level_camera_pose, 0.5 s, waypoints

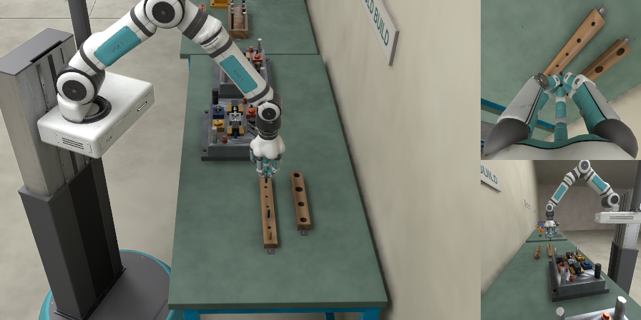R 95 1164 1336, 1 100 0, 97 -1 -24, 1, tips 0 -9 147, 9 -2 147, 4 7 147, -5 7 147, -9 -3 147. Base. Camera 2164, 1 64 77, 100 -1 0
R524791584501600500597499476001t500500500i500500500m500500500r500500500l500500500 B500500500

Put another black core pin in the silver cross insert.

R516785613500600500597500476021t500522485i470507475m482474475r516477479l529509476
